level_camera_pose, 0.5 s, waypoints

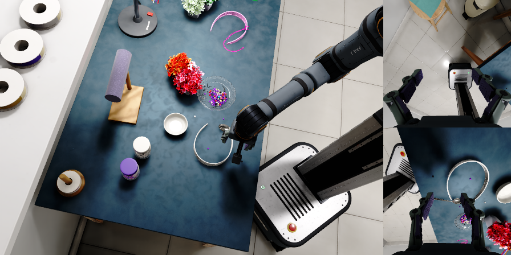R 221 995 351, 2 100 8, -95 0 31, 63. L 247 858 -219, 0 100 0, -55 0 83, 106. Camera 1097, 7 93 37, 100 -8 0
R555749338502600508405500531063 L562715195500600500445500583106

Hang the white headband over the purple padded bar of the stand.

R555768339502600508405500531038
